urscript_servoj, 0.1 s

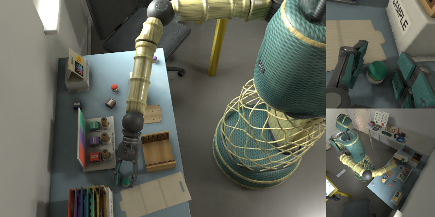R joints 94 7 70 80 94 15 5, 845 344 34, 30 78 -55, 93 -36 0, 51. Torso joints 538. Camera 763 769 1240, -9 -51 -85, -98 18 -1
servoj([1.6441, 0.1265, 1.2175, 1.3922, 1.6341, 0.2640, 0.0911])
rq_move(138)
set_torso([0.538])

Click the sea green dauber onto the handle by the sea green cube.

servoj([1.6429, 0.1266, 1.2187, 1.3912, 1.6360, 0.2647, 0.0879])
rq_move(207)
